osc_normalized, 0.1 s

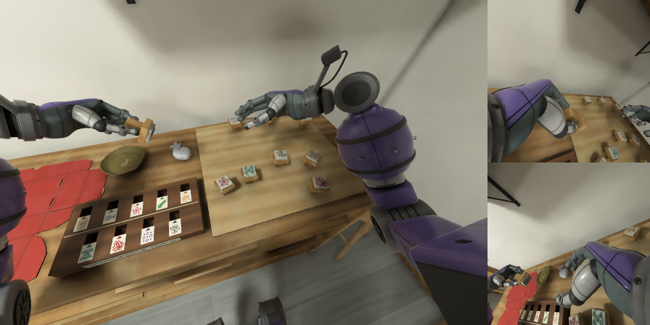R 496 -118 997, -8 93 -35, 96 -2 -28, 58, tips 15 10 124, 24 83 125, 7 84 126, -10 40 66. L 537 131 998, -17 -84 -52, -98 10 16, 9, tips 16 -29 124, 17 -60 125, 6 -45 63, -10 -43 56. Base. Head -16 50. Camera 182 -22 1229, 62 -18 -77, -28 -96 0

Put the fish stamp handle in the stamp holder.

[-0.025, 0.109, 0.019, 0.124, 0.038, -0.032, -0.22, 0.000, 0.000, 0.000, 0.000, 0.000, 0.000, 0.000, 0.000, 0.000, 0.000, 0.000, 0.000, -0.060, -0.078, 0.015, -0.132, 0.060, 0.065, 1.00, 0.000, 0.000, 0.000, 0.000, 0.000, 0.000, 0.000, 0.000, 0.000, 0.000, 0.000, 0.000, 0.000, 0.000, 0.000, 0.000, 0.000]
